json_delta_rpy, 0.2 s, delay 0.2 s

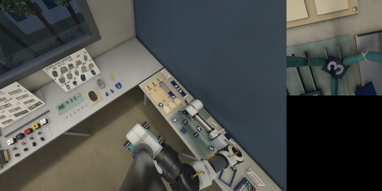R 495 -92 -18, 2 0 -100, 62 -78 1, 39, tips 0 -26 167, 23 13 167, -22 13 166. Base. Camera 19 32 1145, 26 25 -93, 69 -72 0

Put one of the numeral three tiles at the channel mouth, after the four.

{"arm": {"position": {"x": 0.0, "y": -0.4, "z": 0.9}, "grip": 0.13}}
